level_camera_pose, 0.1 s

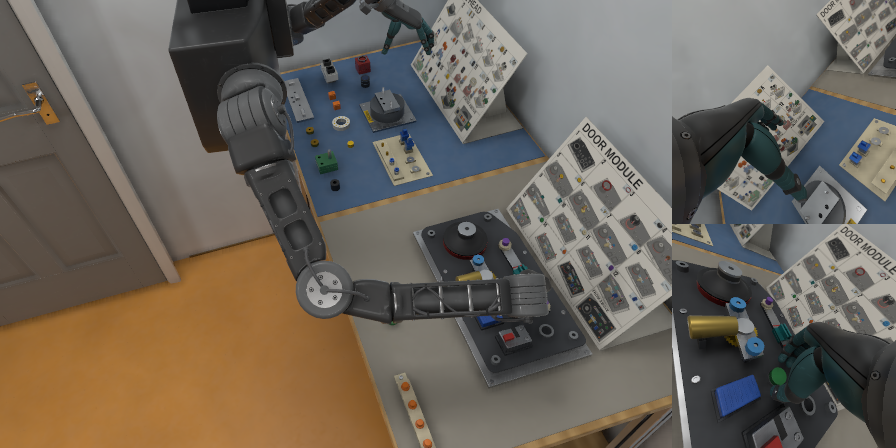R 312 1034 604, -1 100 0, 56 1 83, 40, tips 15 19 125, 23 74 126, 6 74 125, -10 41 63. L 126 843 1297, 0 100 -1, -100 0 10, 96, tips 15 12 123, 21 -106 124, 4 -106 125, -13 -107 122. Base. Camera 1097, -6 77 64, 100 8 0
R578758401499600500556501583040t500500500i500500500m500500500r500500500 L532711574500600499400500510096t500500500i500500500m500500500r500500500 B500500500

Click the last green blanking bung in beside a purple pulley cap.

R576752401499600500556501583039i500501500m499501500r500500502
